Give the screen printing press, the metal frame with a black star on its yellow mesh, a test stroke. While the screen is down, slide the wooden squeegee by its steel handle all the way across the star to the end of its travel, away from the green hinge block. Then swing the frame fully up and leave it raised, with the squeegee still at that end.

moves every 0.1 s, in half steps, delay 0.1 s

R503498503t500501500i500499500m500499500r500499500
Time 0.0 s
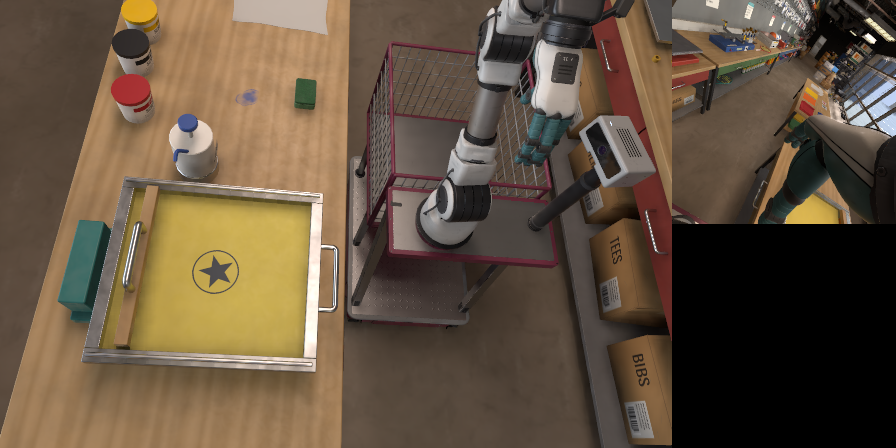C565 R602648364500600500497500400096t515488623i521606624m504606625r487607622e617675443

R497500503500502500500t500512501i500488501m500488500r500488500
R484506502499506502500t500511501i500487501
R466514498497510503500t500514501i500487501m500488500r500489500
R448522495497514503500t500513500i500488500m500488500r500488500
R429528493496520505500t500512500i500489500m500488500r500488500
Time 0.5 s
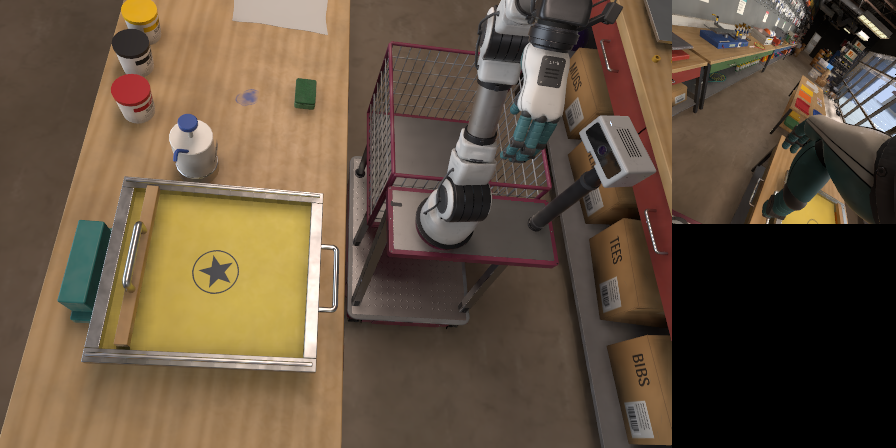C565 R596651364499600499492499400075t515502625i521591626m504593625r488593622e617675444

R414534491495526507500t500504500i500499500m500499500r500494500
R409536493495526507500t501517499i500493500m500496500r500495500
R408538490495526507500t500505500i500496500m500498500
R408538490495526507500t501516498i500489499m500492499
R406538489494528508500t500499500i500498500m500498500
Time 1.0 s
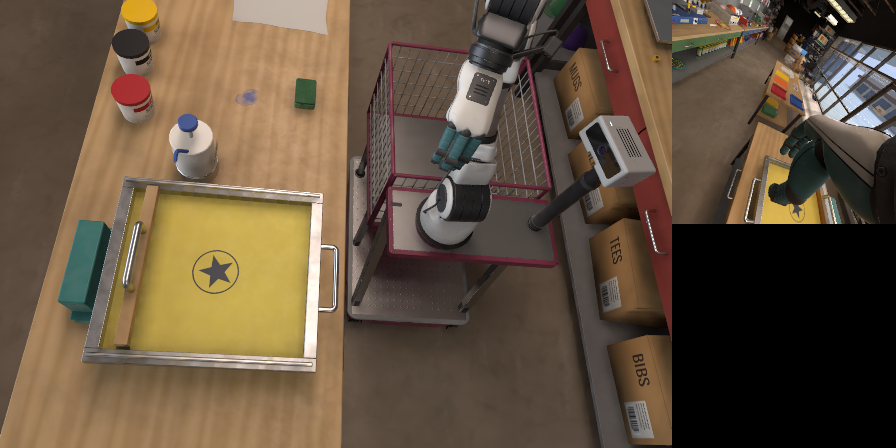C565 R571661360494600496469494405048t515518624i521579626m504583625r488582622e618677447

R408538490494528508500t499493500i500503500m500499500
R408538490495526507500t499490501
R406538489495526507500
R408536490492526508500e497492481
R406538489494528508500e497488477
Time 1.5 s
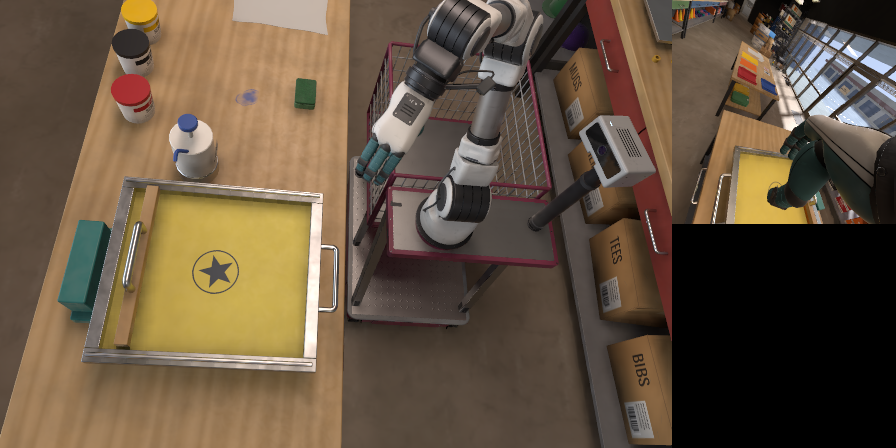C565 R544673357488599494447488416053t515513624i521581626m504581625r488581622e619675443

R408538490494528508500
R409538488494526508500
R406536489495526507500
R407536488495528507500
R407538488494528508500
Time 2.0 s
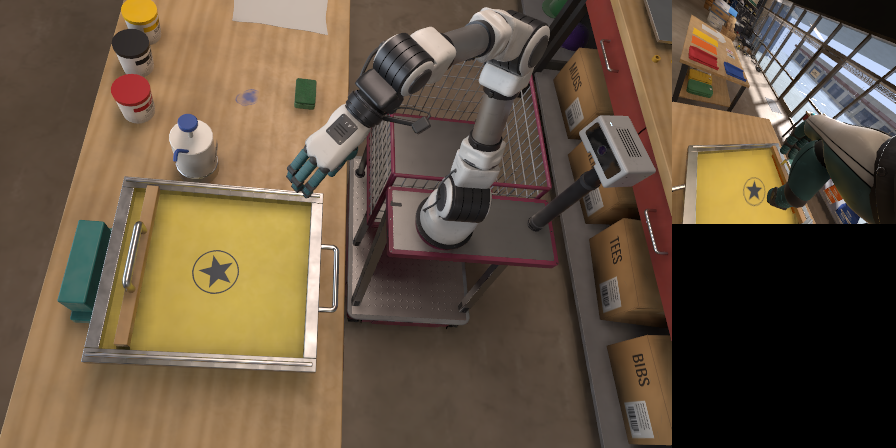C565 R517684353481598493428482433053t515513625i521581626m504581625r488581622e618670433

R409538488494526508500
R407538488495526507500
R426528489495522507500
R455514493498514505500
R472508499498510504500
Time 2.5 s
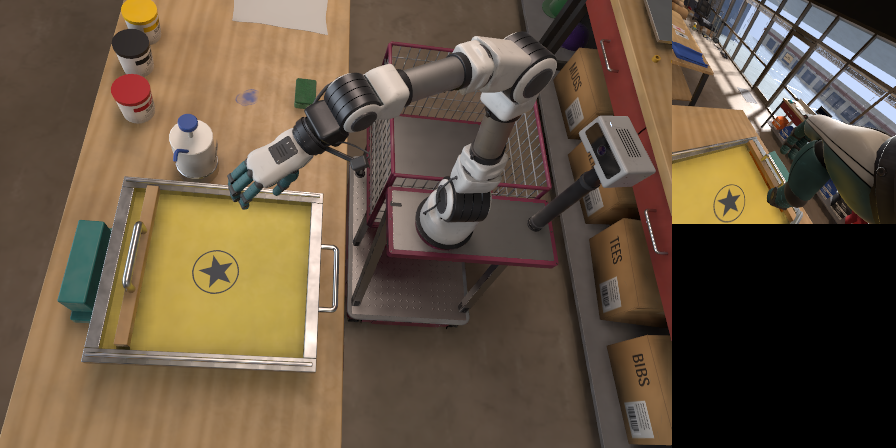C565 R495694350476597494417476450053t515513625i521581626m504581625r488581622e614665412

R479506497498508504500
R479508497498506504500
R478508499498506504500
R478504499497506503500
R478504499497508501500
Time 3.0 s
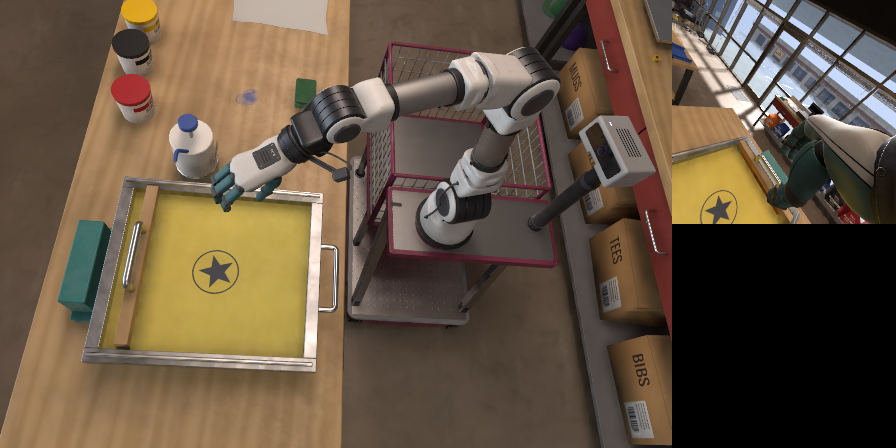C565 R487697349473596494414473457053t515513625i521581626m504581625r488581622e613664402

R469510497499510502500
R454518495498514504500
R445522496496516505500e436514526
R438524492496518505500e422520523
R421532491496522505500e410526511
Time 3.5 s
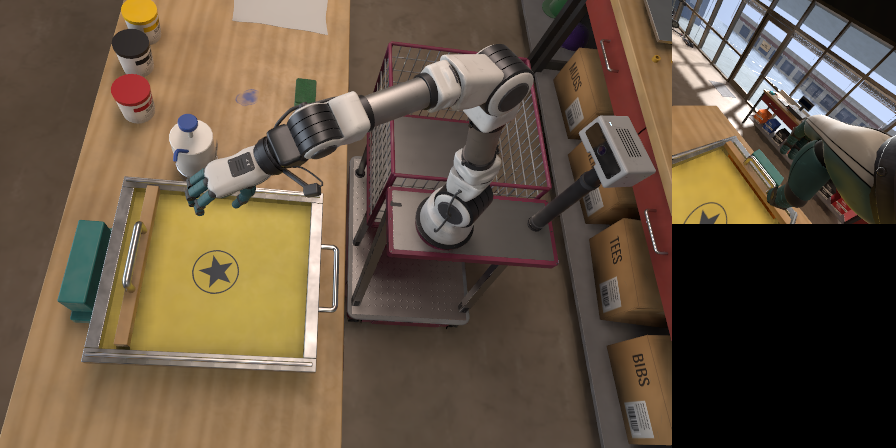C565 R476701348471595495410471467053t515513625i521581626m504581625r488581622e601666404

R410538487495526507500e407530488
R408540486497526507500e407536479
R413542488497524507500e403544488
R414550491495522507500e399554497
R420558493495520507500e406556496
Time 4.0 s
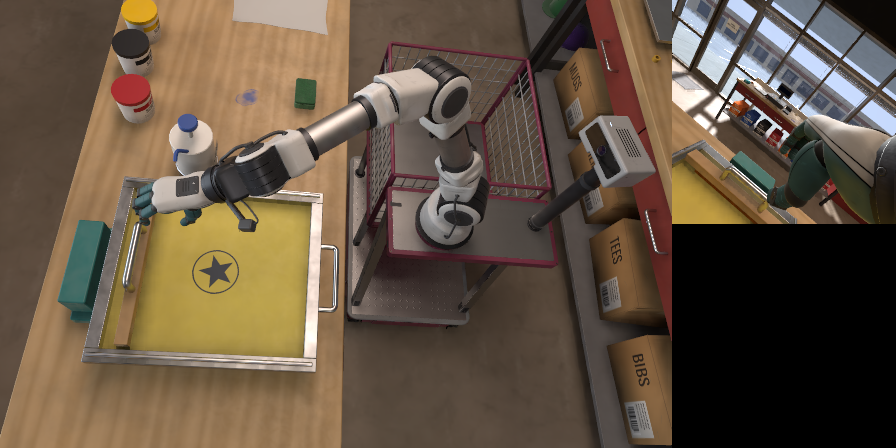C565 R452713344466594499407466489053t515513625i521581626m504581625r488581622e576676403

R428568495498516505500e415558495
R442570498498510504500e430552495
R454570501499506502500e441550500
R469556502499504502500e454540506
R482540501
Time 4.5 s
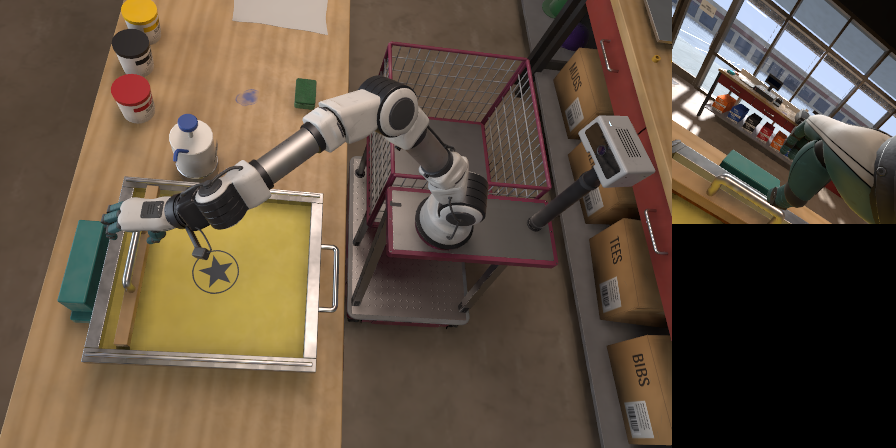C565 R432734343463593501407463502053t515513625i521581626m504581625r488581622e554690403

R490526502
R497512503
R498506504
hold
R501498503
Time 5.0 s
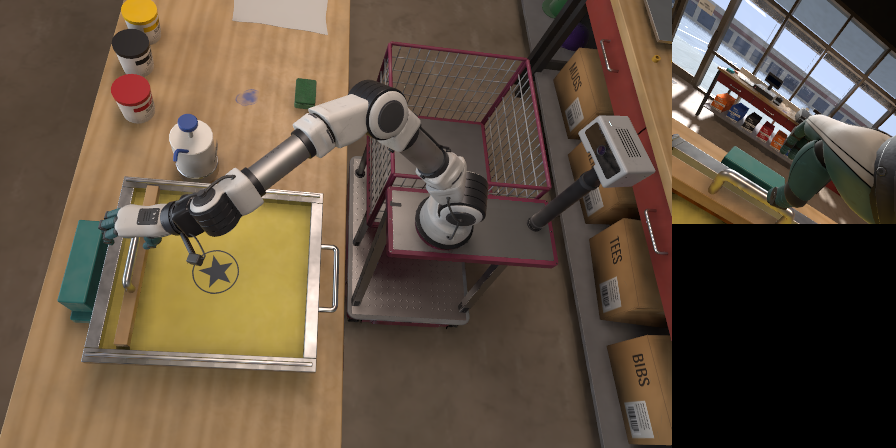C565 R429740342463593501407463503053t515513625i521581626m504581625r488581622e550694403

hold
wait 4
R505492504
hold
hold
hold
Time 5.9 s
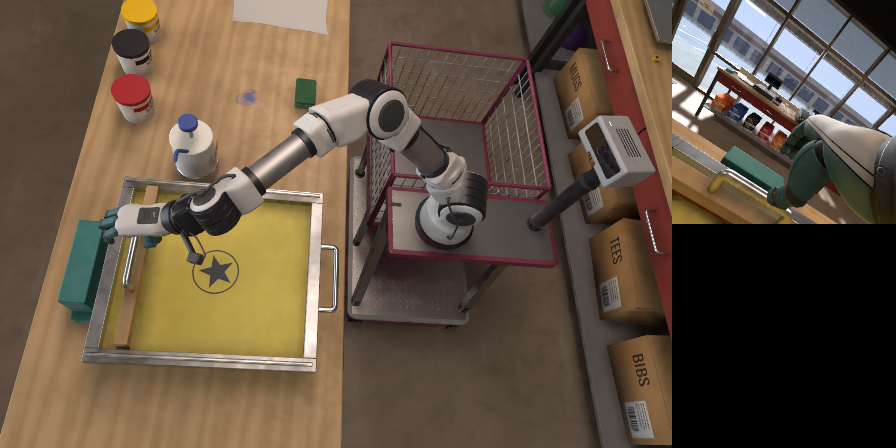C565 R429739343463593501407463503053t515513625i521581626m504581625r488581622e550694403

R502506501t500506500i500495500m500495500r500495500
R500520500
R496532498t500506500i500495500m500495500r500495500
R495540498t500504500i500495500m500495500r500495500e479522504
R493546497t500504500i500495500m500495500r500495500e471532511
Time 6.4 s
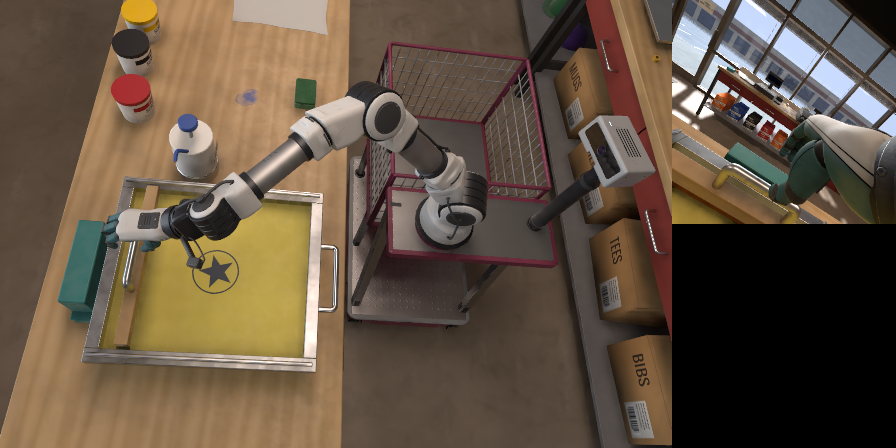C565 R428745342463593501407463503042t515519625i521576626m504576625r488576622e549695403

R491546500t500504500i500494500m500495500r500495500e472532509
R489540500t500504500i500494500m500495500r500495500
R491532500t500505500i500494500m500495500r500495500
R493522501t500505500i500494500m500495500r500494500
R497512503t500505500i500494500m500495500r500494500
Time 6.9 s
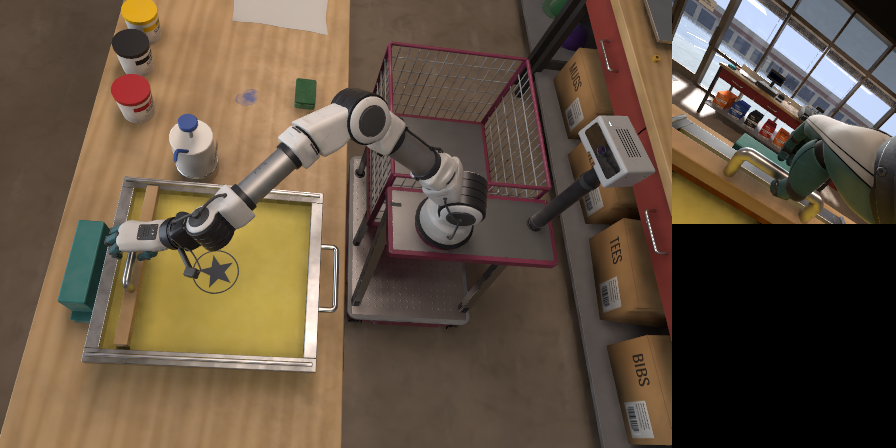C565 R426756341463593501407463503029t515524625i521567626m504569625r488569622e543702405

R498502504t500505500i500494500m500495500r500494500
Rt500501500i500494500m500495500r500494500
Ri500494500m500495500r500494500
Rt500500499i500494500m500495500r500494500
Ri500494500m500495500r500494500
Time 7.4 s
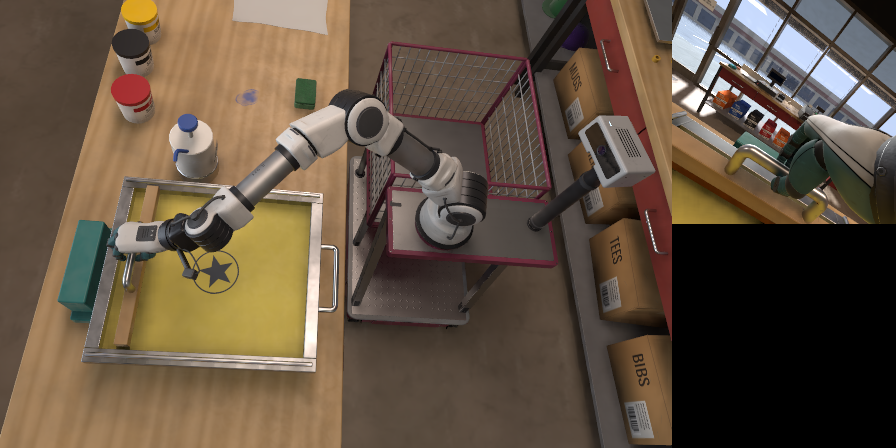C565 R425758341463593501407463503017t515527625i521557626m504560625r488559622e542703405

Ri500494500m500495500r500494500
Ri500498499m500495500r500499499
Rm500495500r500500499
Rt500508499i500493498m500499499r500497499
R504496502t501517496i499488496m500497497r500497499
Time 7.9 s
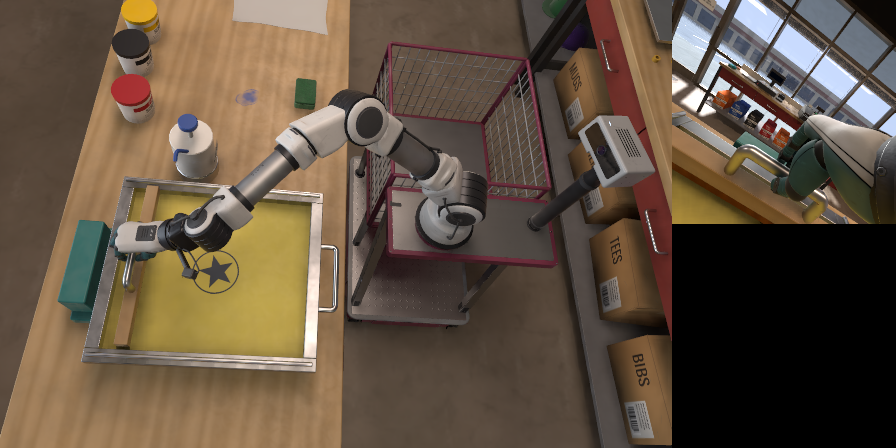C565 R424758342463593501407463503013t515526624i521554626m504554626r487556622e542703405

Rt502525492i498483493m500495496r501496498
Rt502526491i498482492m501493496r501495498
R507494503t503526491m501493497
R521494503i502482493
R538492503
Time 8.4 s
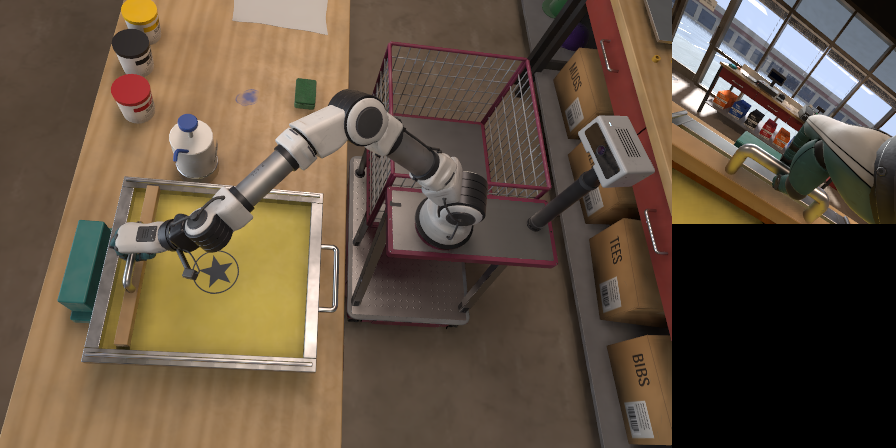C565 R425759341463593501407463502008t515530624i517552626m505554625r487555622e542703405

R563492501i503480492r501494498
R584492502501500498500
R602492501499500497500e556444512
R612492499499500497500e565440507
R616492499500500496500e568442504
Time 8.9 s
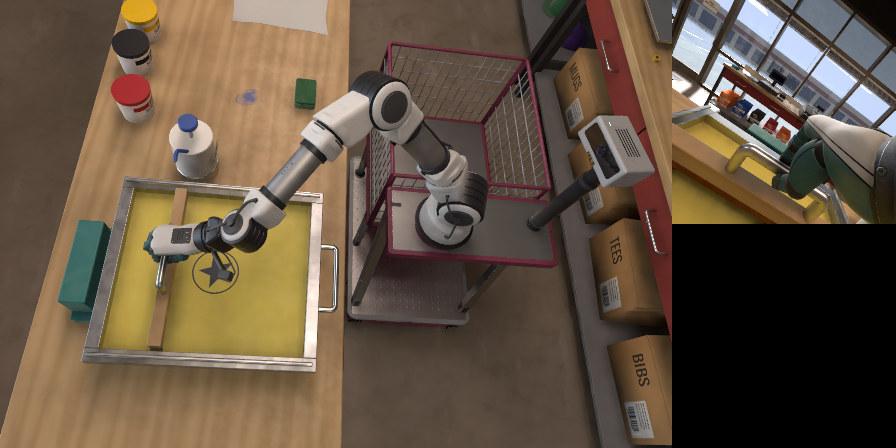C565 R442759341463593501407463502008t516530624i519553626m505554625r488555622e552693408

R618494499e572446501
R618494499500502496500t501525491e573448497
R621492498e580450492
R618494499500500496500e584452487
R616494499e589454482
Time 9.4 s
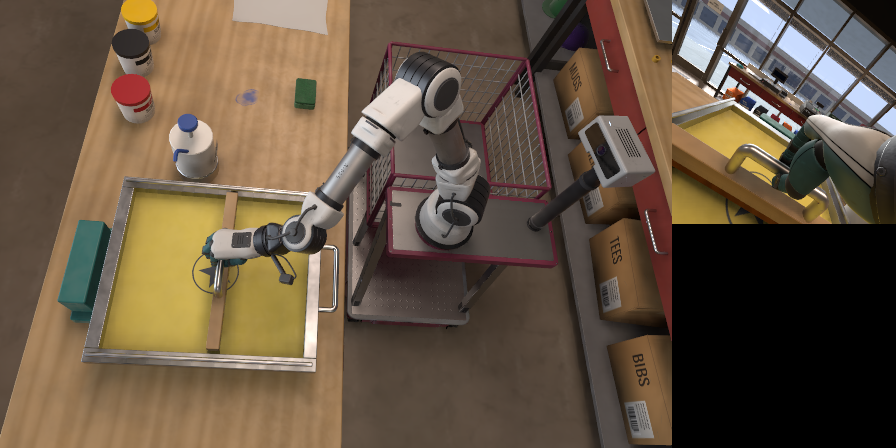C565 R475759340465594500406465503008t515530624i519553626m505554625r488555622e572678408

R601494499502500496500e582462477
R583494499
R564494500500500496500
R546494500
R534494502
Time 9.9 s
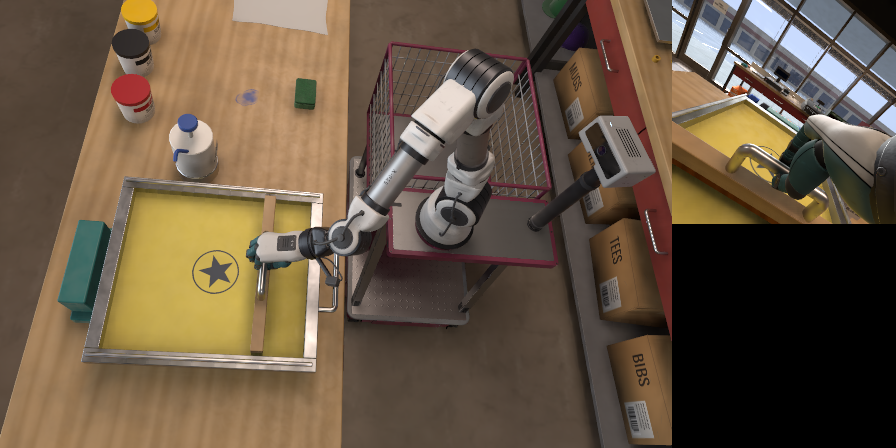C565 R496759340468595500405468502008t515530624i519553626m505553625r488555622e593668403

R530494502
R519494502
Rt502525491i501480492
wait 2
R510494502t501513496i501489496m500496498r500497499
R508492501t500499500i501500500m500499500r500499500
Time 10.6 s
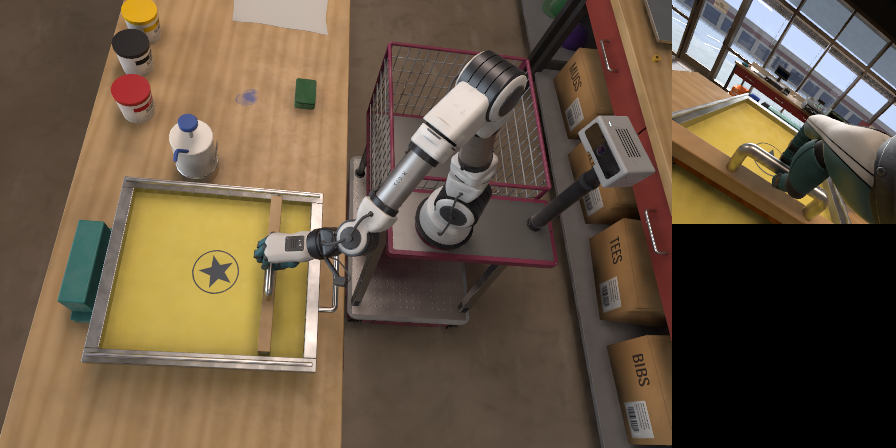C565 R500759340468595500405468502009t516531624i518554627m505554625r487556623e598667401

R506490501t500498500i500502500m500502500r500502500
R505488502t500496500i499504500m500503500r500504500
R508478501t500491500i499513499m500511499r500511500
R514464502t500478500i500528498m500520499r500523498
R532448501502502501500t500484500i502521498m500523498r501517498
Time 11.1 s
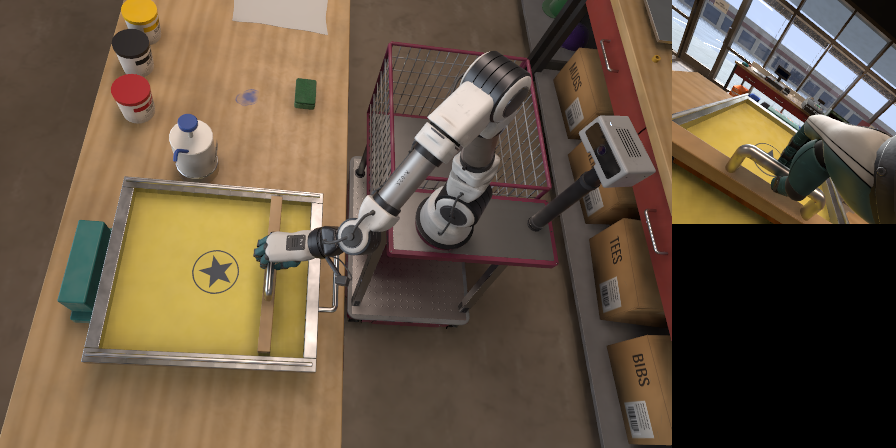C565 R500758340468595501405468502017t515527624i518559627m504559626r487560623e601666400

R553444499504502500500t500494500i501512499m500513500e645488398
R581460494507502499500i502501500m500504500r500503500e659504391
R602476492509502500500i502499500e649516425
R609490495511504500500e621520468
R612500494512504499500i501499500
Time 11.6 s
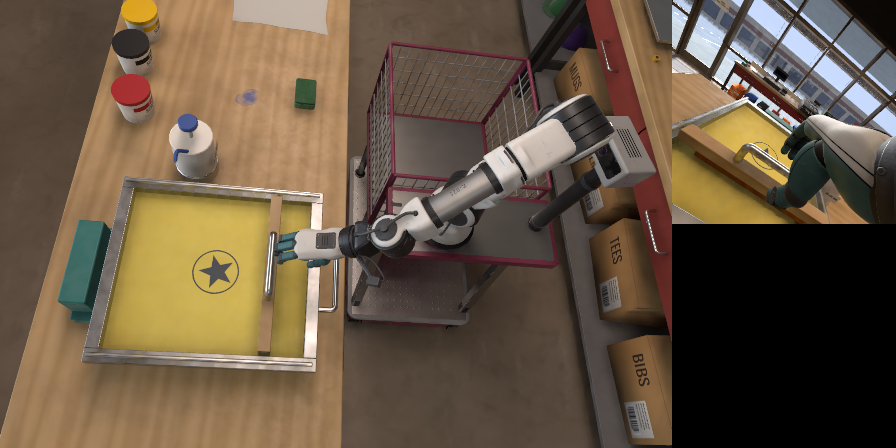C565 R517747338468595506405468502052t516513624i520581625m504580625r487579622e637666378

R603526495510504498500
R584552498508504497500
R553572499505502498500e529518463
R525578502503502499500e507518444
R508564501
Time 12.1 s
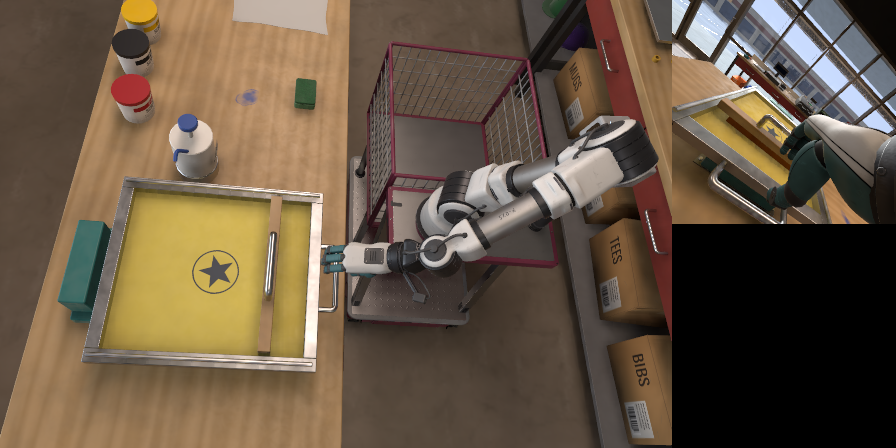C565 R540754337469594514405468502051t515513624i521580625m504580625r487580622e659672371

R504544502501500498500
R503524503
R501510503
R502502501
R502500501
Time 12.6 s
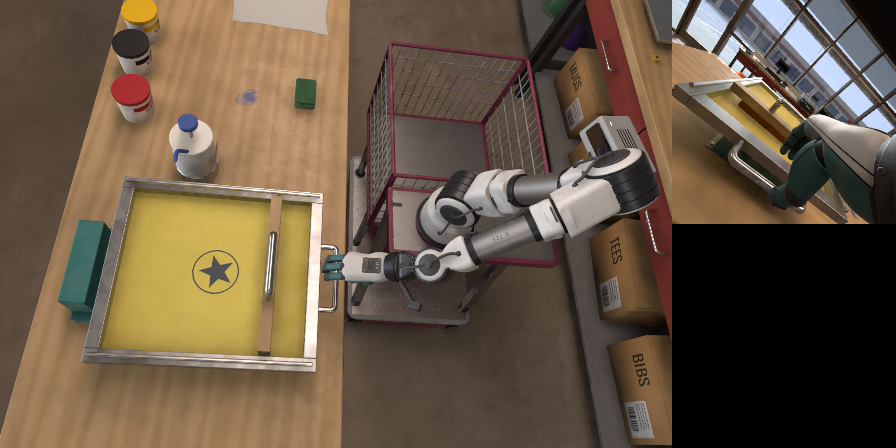C565 R542768337470594515405469502051t515513624i521580625m504580625r487580622e660676359

hold
hold
hold
hold
R499508502t500505500i500495500m500495500r500495500
R498522499
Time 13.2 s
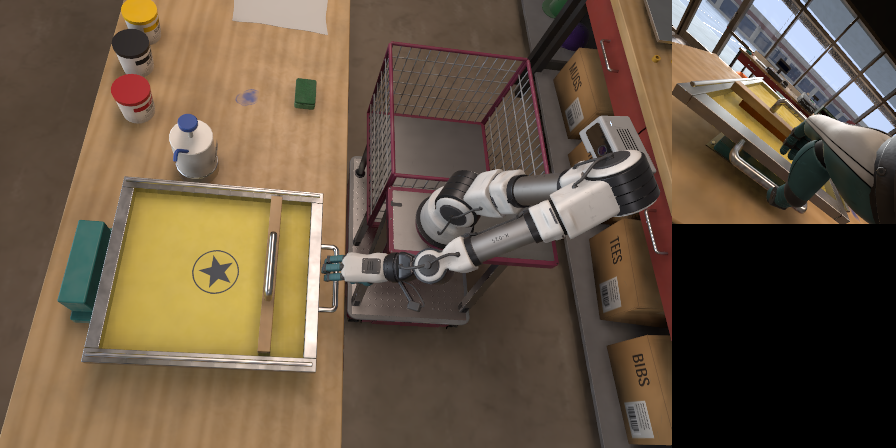C565 R542769337470594515405469502051t515514625i521580625m504580625r487580622e660676359

R498534499t499505500i500495500m500495500r500494500
R497538501t499504500i500495500m500495500r500494500
R497534501t500504500i500495500m500495500r500494500
R497526501t500504500i500495500m500495500r500494500
R497518501t500505500i500495500m500495500r500494500
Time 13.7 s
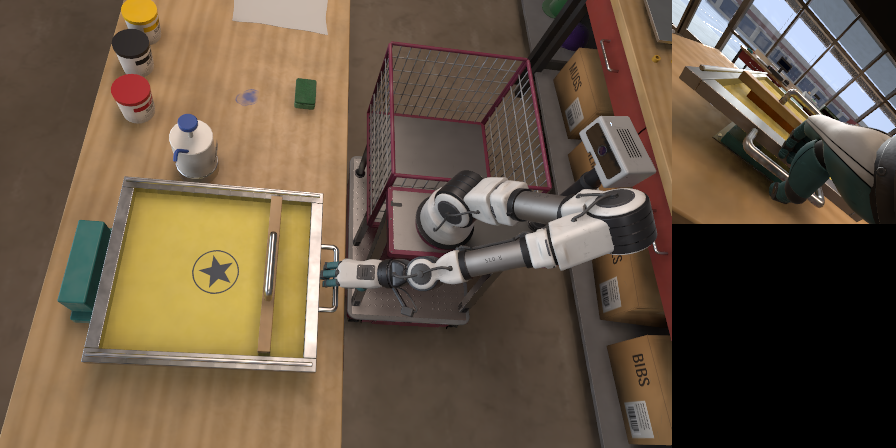C565 R541779336470594515405469502035t515521625i521571625m504571625r487570622e661684344

R497512503t500505500i500495500m500495500r500494500
R498506504t500505500i500495500m500495500r500494500
R498502504t500505500i500495500m500496500r500494500
R499500502t500505500i500495500m499495500r500494499
Rt500505500i500495500m499495500r500494499
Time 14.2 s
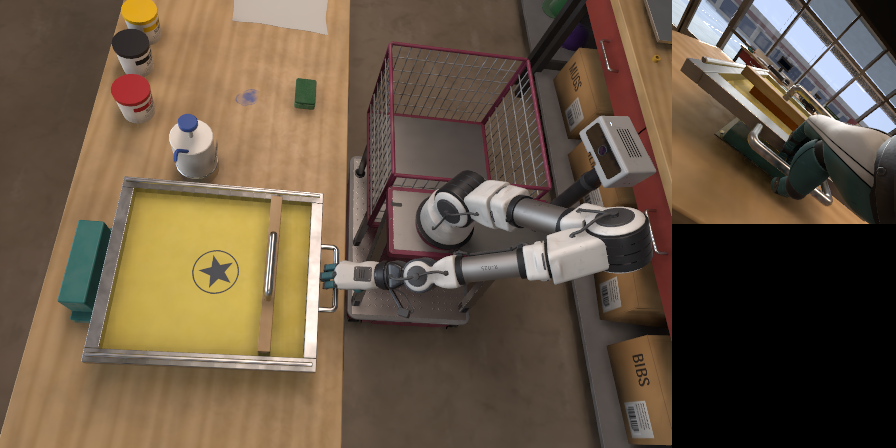C565 R540782336470594515405469502021t515528625i521564626m504563625r487561622e662689337

Rt500505500i500494500m500495500r500494500
Rt500505500i500494500m500495500r501500500
Rt500506500i500494500m500495500r500501500
Rt500506500i500494500m500495500
Rt500506500i500494500m500495500
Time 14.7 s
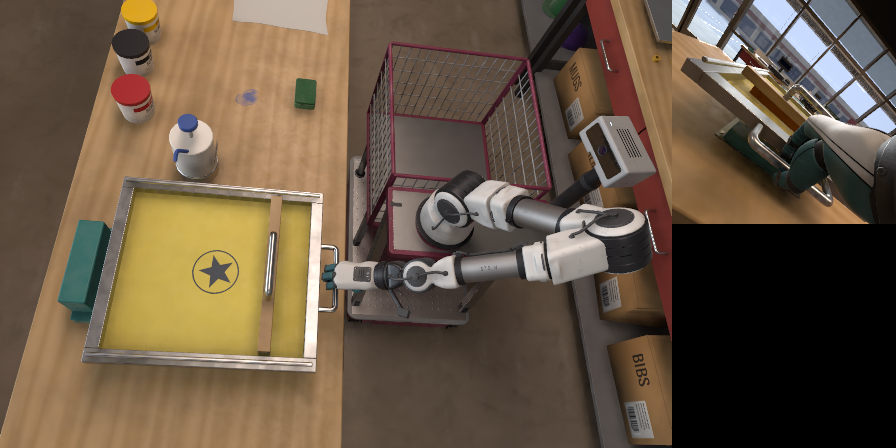C565 R540782336470594515405469502004t515536625i521555626m504555625r487559622e662689336

Rt500502499i500498499m500499500r500499499
Rt501515494i499491496m500497498r501497499
Rt503527488i498484492m501494496r501496498
Rt504532484i498482491m501492495r501495498
hold
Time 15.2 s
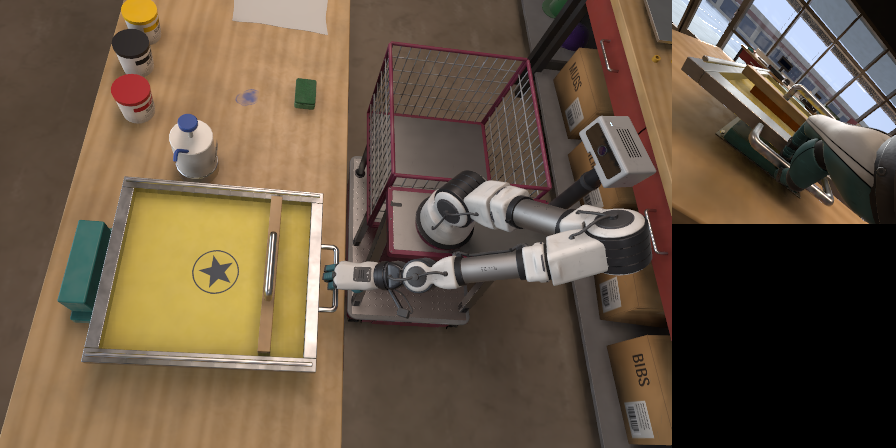C565 R540782336470594515405469502000t515540624i520551625m504552624r488558621e662690336

Ri499483492
Rm500494497
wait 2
R501482503
R501468503e488460552
R501450503e480440581
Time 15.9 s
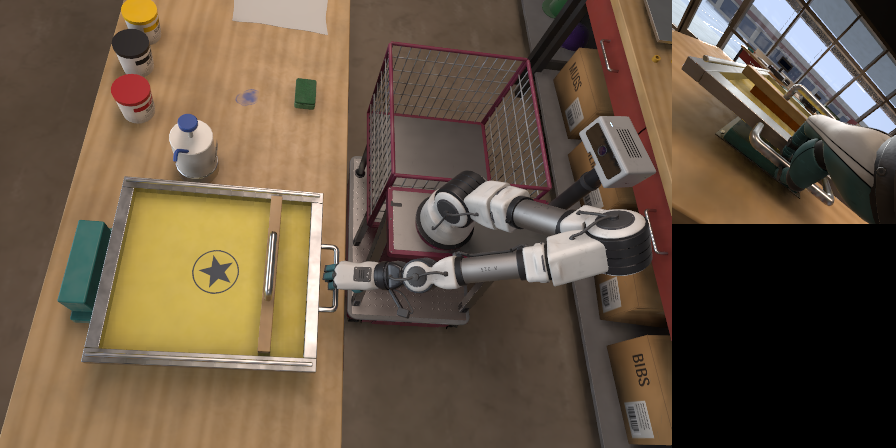C565 R540781336470594515405469502000t515540623i521551625m504551624r488557621e662689337

R501430503e474428609
R499406502e468428628
R495394502e468438628
R490392502e472456608
R486394502e482474582
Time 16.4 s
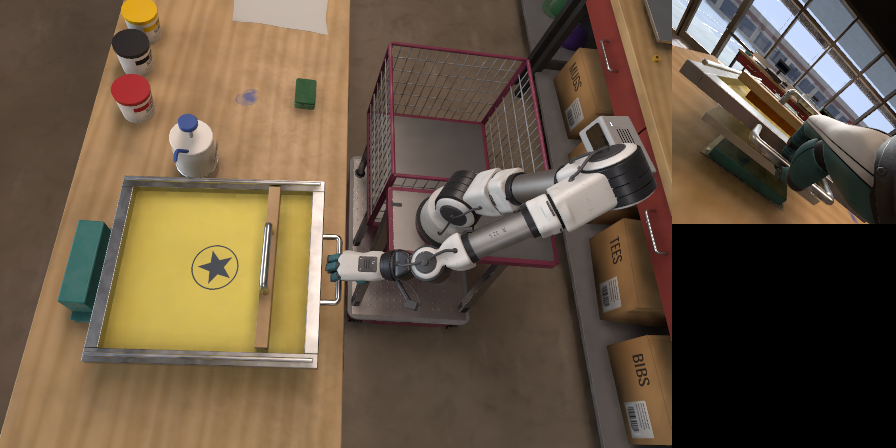C565 R539762336470594515405469502000t515541623i521551625m504551624r488557621e656673365

R481392505e487484560
R474388504e487488545
R470392504e484490532
R467394505t504528486m501496498r500495498e479490523
R461396505e479494508
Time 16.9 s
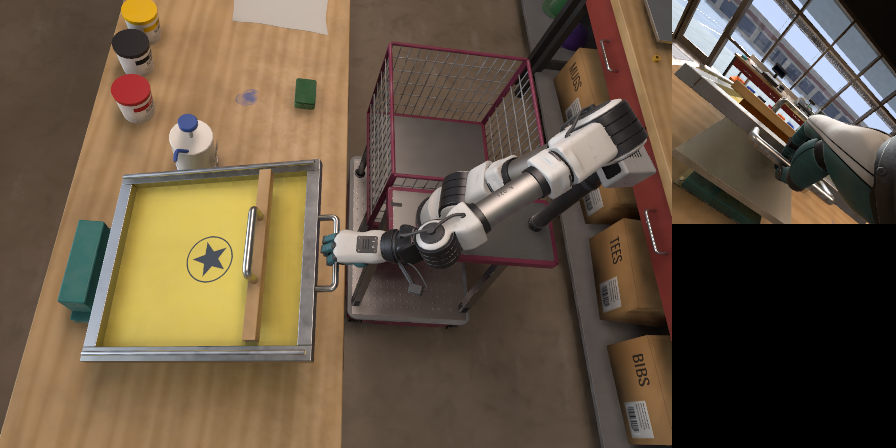C565 R534737337470594515405470502000t515541623i521551625m504550623r488557621e652668381

R456396505i498482491m500496498e475494498
R452396505500500504500i498483492e471494492
R450400504e462494492
R447402505m501495498e450490500
R443404506m501495497e441490500
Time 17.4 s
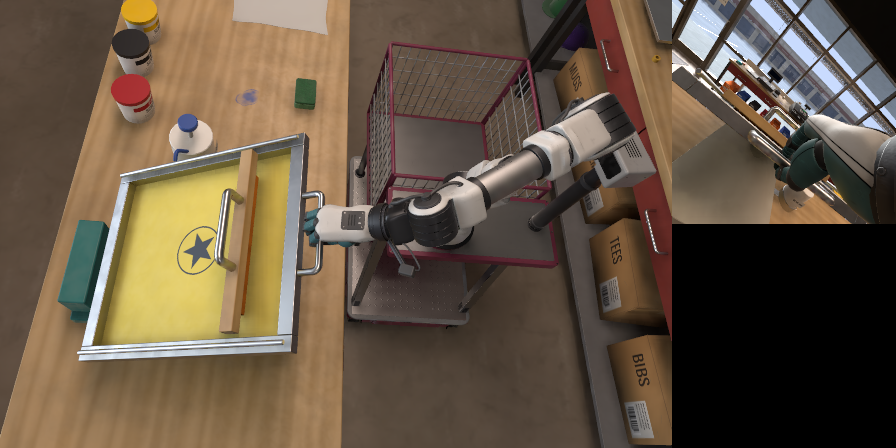C565 R521709337469594515405469502000t515542623i522550625m504549623r488555621e645666382

R439406504t504528486
R437408505500500504500
R433410503
R433414503
R432420505498500504500i497483491
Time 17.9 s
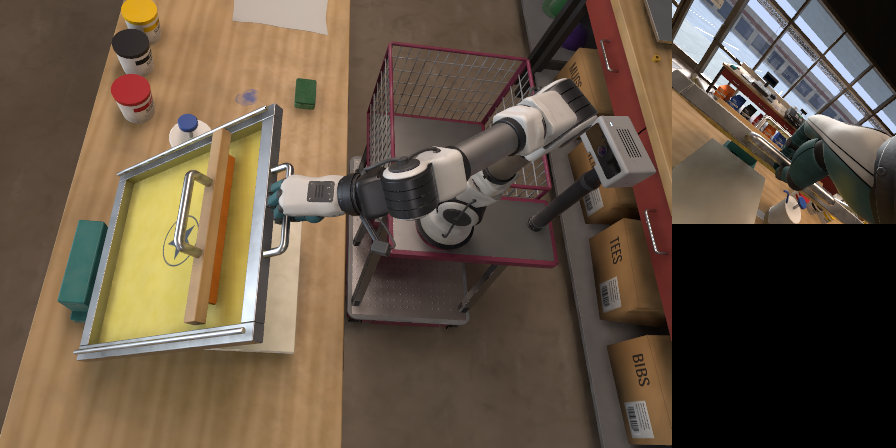C565 R504685338468594515405468502000t515542623i522550625m505547622r488554620e623664387

R432424505e380516530
R444438504i497482491e404520510
R457452503e424520499
R468462503e444516497
R477470503t505526487e460512496
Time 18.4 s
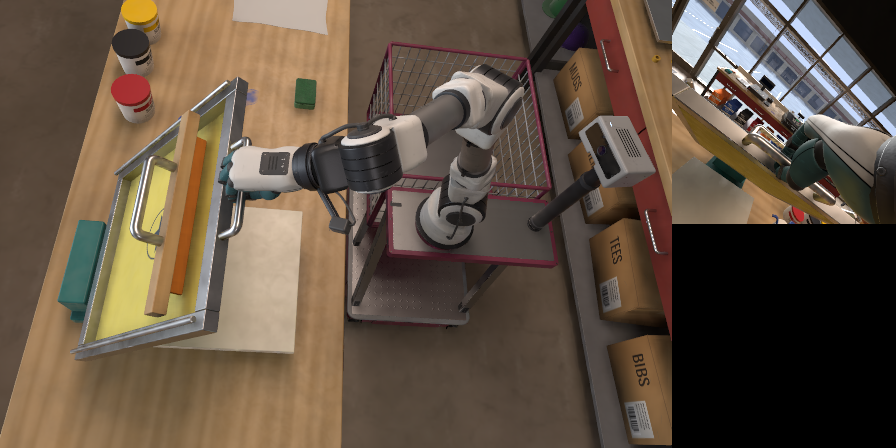C565 R487669338468593515406467502000t515543623i522551625m505548622r488554620e594668393

R483476504501500503500e471510496
R488480503
R495486502
Rt504530484i498484492r500499500
R498488504
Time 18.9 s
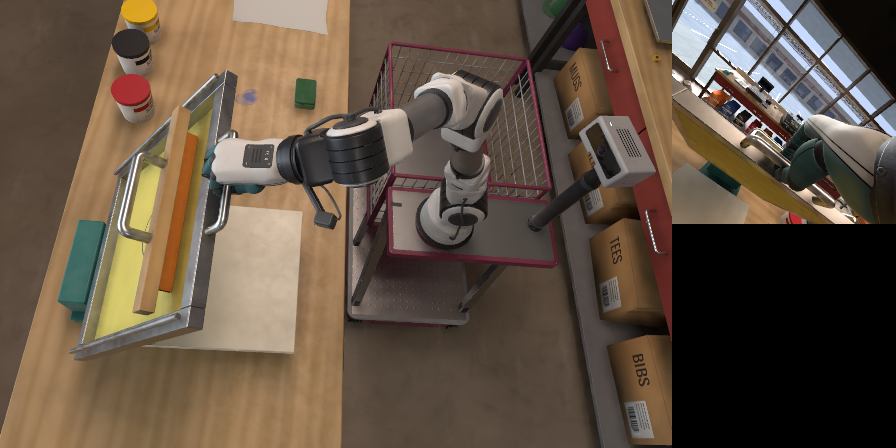C565 R482666338467593515406466502000t515540623i521548624m505547622r488553620e587670392

hold
R498494505t503524489i499488494m500498499
R500494504t501509497i500496498m500499499
Rt500499500i500501500m500501500r500501500
Rt500497500i500503500m500504500r500504500
R503494503t500496499i500505500m500506500r500506500
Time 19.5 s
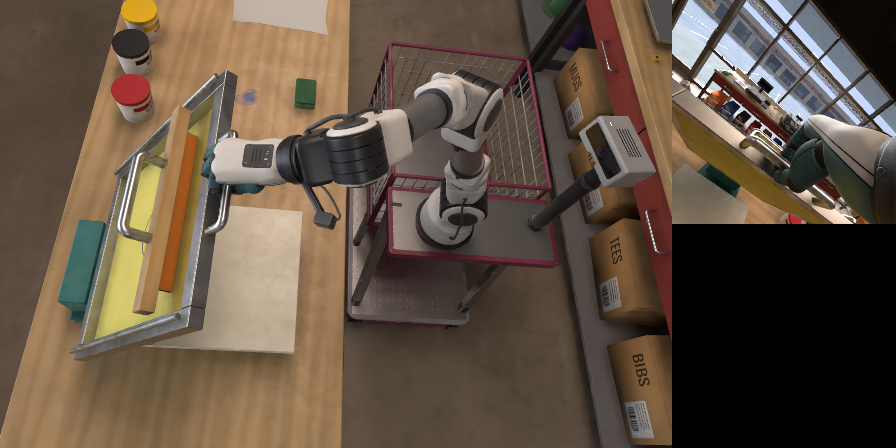C565 R482666338466593515406465502000t515537624i521549624m505547622r488554620e587670392

R507496503t500484500i500519502m500515502r500515501
R510494502t500469499i500530501m500526503r500527501
R511484500t500474500i500526501m500529503
R514472498t500487500i500517500r500515500
R521458496i500507500m499511501
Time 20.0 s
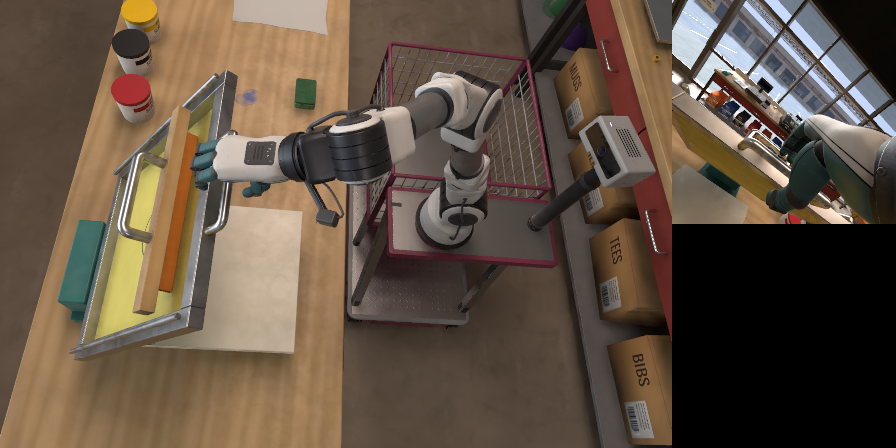C565 R483663338466593515406466502055t515508624i521579626m505577625r488582621e587670391

R532448497t500502501m499504500
R546448494
R560448493t500501500
R567454497
R562462499
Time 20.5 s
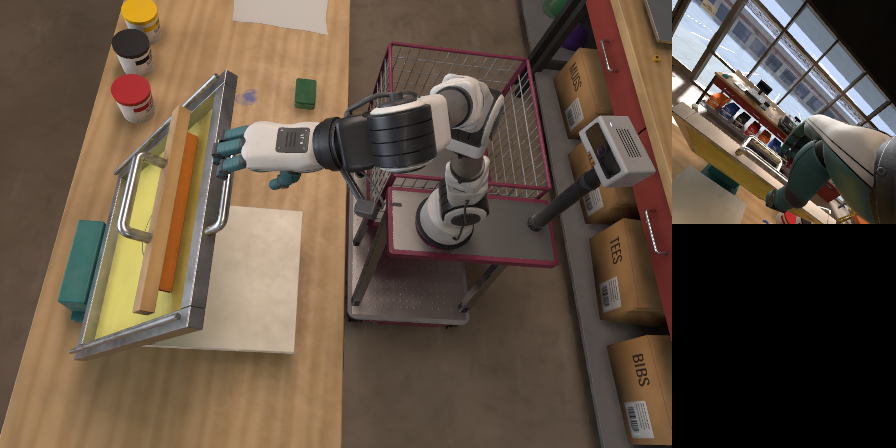C565 R494651336466593515406466502059t515510625i521584626m504584625r488584621e588670387

R551470498
R535480500
R518490504
R507494503
hold
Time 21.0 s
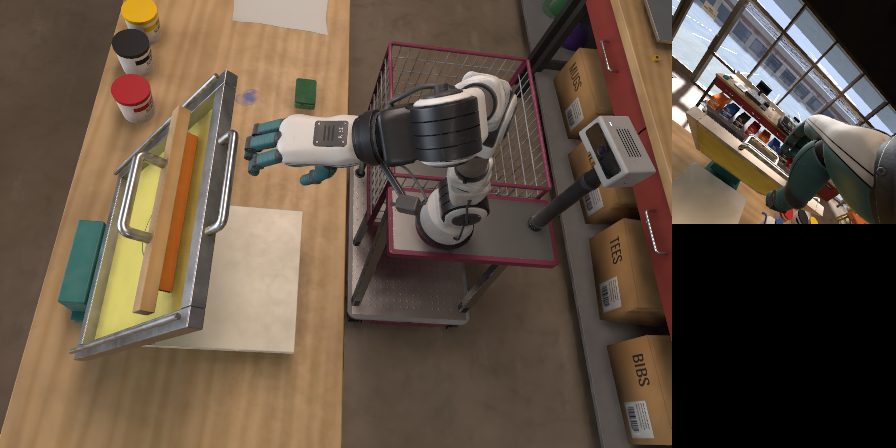C565 R503645335466593515406466502059t515510624i521584626m504584625r488584621e593669386

hold
hold
hold
hold
hold
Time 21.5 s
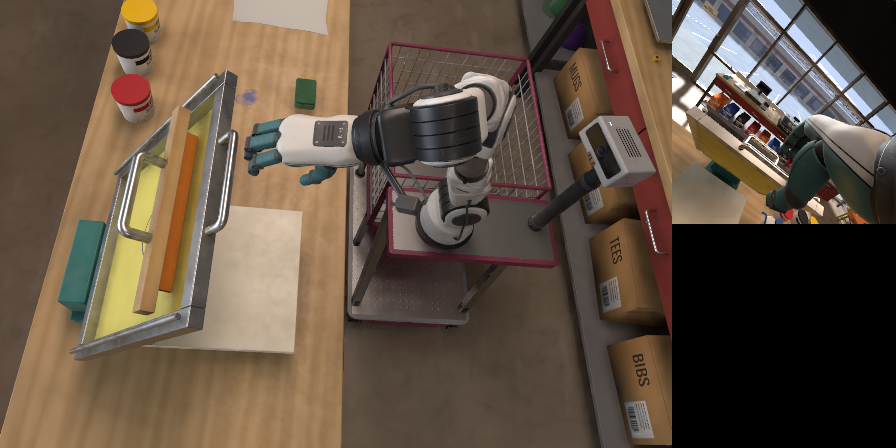C565 R503645335466593515406466502059t515510624i521584626m504584625r488584621e593669386

hold
hold
hold
hold
hold
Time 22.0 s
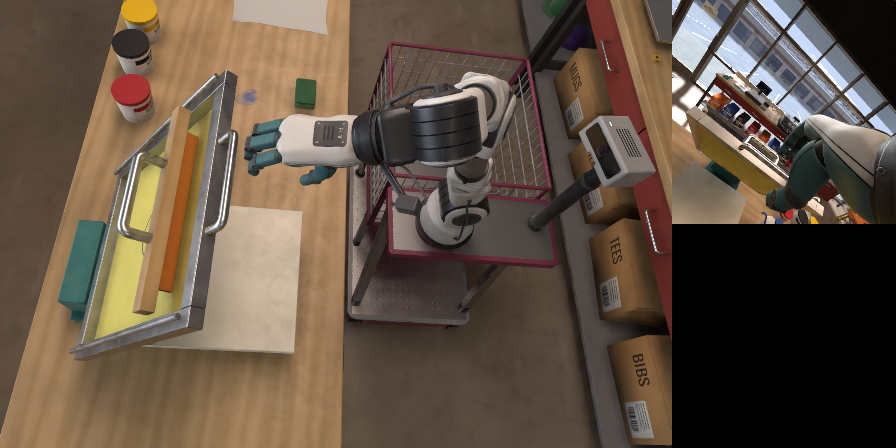C565 R503645335466593515406466502059t515510624i521584626m504584625r488584621e593669386

done
